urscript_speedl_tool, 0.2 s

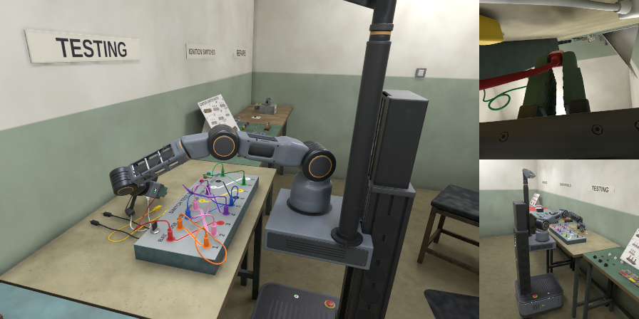R -283 484 985, 42 53 74, -86 -4 51, 11. Base. Camera 532, 1 34 94, 100 -2 0

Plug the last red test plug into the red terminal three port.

speedl(in_tool([-0.109, -0.108, -0.081, 0.10, 0.44, 0.46]), a=5)
rq_move(255)
set_base([0.000, 0.000, 0.00])
